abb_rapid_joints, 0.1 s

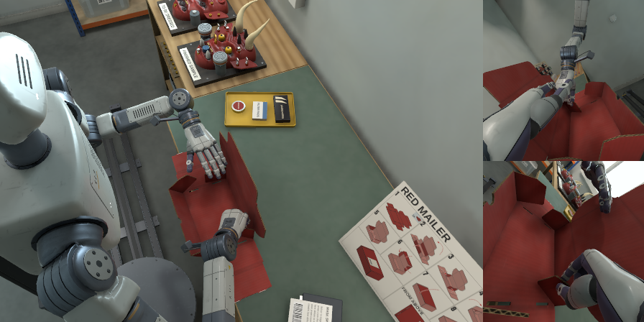R joints 34 46 -80 115 14 -36 16, 417 -64 61, 32 1 -95, 39 91 14, 0, tips 16 44 121, 16 55 124, 7 45 63, -10 43 56, -22 42 51. L joints -4 22 0 106 87 -85 -69, 381 138 132, -3 -50 -87, -16 86 -49, 37, tips 69 -92 81, 26 -141 100, 4 -148 107, -16 -140 103, -37 -116 93. Torso joints 870. Camera 254 -497 1181, 20 50 -84, 93 -37 0
T_ROB_R: MoveAbsJ [33.8,46.0,-79.9,114.9,13.9,-36.0,15.6], vmax, fine, tool0;
T_ROB_R: g_MoveTo 0.0;
T_ROB_R: Set_thumb [16.1,43.6,121.4];
T_ROB_R: Set_index [16.5,54.5,123.7];
T_ROB_R: Set_middle [6.6,44.8,63.1];
T_ROB_R: Set_ring [-10.2,42.8,55.8];
T_ROB_R: Set_little [-21.7,41.6,50.9];
T_ROB_L: MoveAbsJ [-3.6,22.5,-0.5,106.1,87.5,-84.6,-68.8], vmax, fine, tool0;
T_ROB_L: g_MoveTo 37.3;
T_ROB_L: Set_thumb [69.0,-92.1,81.4];
T_ROB_L: Set_index [26.3,-141.3,99.9];
T_ROB_L: Set_middle [4.2,-147.5,107.4];
T_ROB_L: Set_ring [-16.4,-139.8,102.7];
T_ROB_L: Set_little [-36.7,-116.3,93.1];
Set_torso [870.1];

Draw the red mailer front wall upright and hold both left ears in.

T_ROB_R: MoveAbsJ [34.0,45.8,-80.3,113.9,14.4,-35.5,15.3], vmax, fine, tool0;
T_ROB_R: Set_thumb [21.0,72.9,105.2];
T_ROB_R: Set_index [25.4,18.7,98.8];
T_ROB_R: Set_middle [6.6,44.8,63.2];
T_ROB_R: Set_ring [-10.4,43.1,55.4];
T_ROB_R: Set_little [-21.3,41.7,51.2];
T_ROB_L: MoveAbsJ [-3.4,22.4,-0.5,105.9,87.4,-84.6,-68.8], vmax, fine, tool0;
T_ROB_L: g_MoveTo 31.5;
T_ROB_L: Set_thumb [60.0,-101.1,75.4];
T_ROB_L: Set_index [26.9,-143.8,96.4];
T_ROB_L: Set_middle [4.3,-152.3,102.5];
T_ROB_L: Set_ring [-17.4,-144.8,97.7];
T_ROB_L: Set_little [-39.7,-122.3,86.1];
